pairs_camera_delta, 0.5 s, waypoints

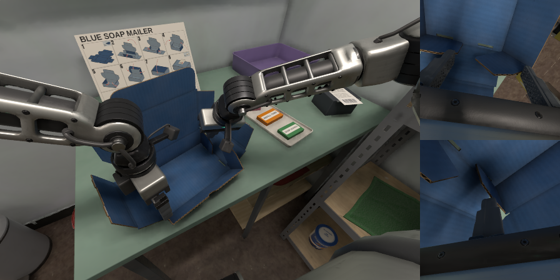R 2 -18 541, -28 35 90, -94 10 -33, 0. L -126 125 397, 1 70 72, 65 54 -54, 100. Base. Head -20 46. Camera 451, 0 -70 -71

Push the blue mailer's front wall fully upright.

R: position x=+1 y=+7 z=+7 rotation rx=-0.7 ry=+0.6 rz=-0.5 grip=+1 | L: position x=-27 y=-25 z=+22 rotation rx=-0.2 ry=-0.1 rz=+0.1 grip=-10 | base forward=+0 left=+0 turn_left=+0.0 | head pan=+0.1 tilt=+0.0
